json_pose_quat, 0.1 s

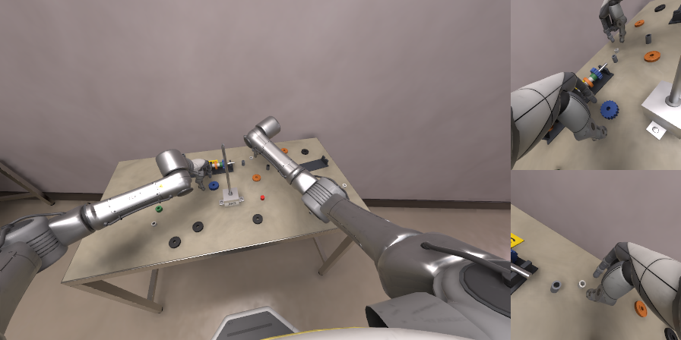R 828 -141 808, 0 9 -100, 100 2 0, 15, tips 15 29 135, 16 73 135, 7 47 80, -11 44 72. L 672 95 809, -3 -8 -100, -94 35 0, 36, tips 13 -15 134, 16 -87 136, 7 -47 81, -11 -44 71. Base. Camera 136 -14 1402, 68 -13 -72, -19 -98 0
{"right": {"position": [0.828, -0.141, 0.808], "rotation": [0.033, -0.700, -0.713, -0.031], "gripper": 0.015, "thumb": [0.015, 0.029, 0.135], "index": [0.016, 0.073, 0.135], "middle": [0.007, 0.047, 0.080], "ring": [-0.011, 0.044, 0.072]}, "left": {"position": [0.672, 0.095, 0.809], "rotation": [0.036, 0.571, -0.820, 0.023], "gripper": 0.036, "thumb": [0.013, -0.015, 0.134], "index": [0.016, -0.087, 0.136], "middle": [0.007, -0.047, 0.081], "ring": [-0.011, -0.044, 0.071]}, "base": [0.000, 0.000, 0.000]}

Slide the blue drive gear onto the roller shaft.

{"right": {"position": [0.827, -0.141, 0.808], "thumb": [0.015, 0.028, 0.135], "ring": [-0.010, 0.043, 0.071]}, "left": {"position": [0.681, 0.086, 0.810], "rotation": [0.037, 0.549, -0.834, 0.024], "thumb": [0.013, -0.015, 0.133], "middle": [0.007, -0.046, 0.080]}}
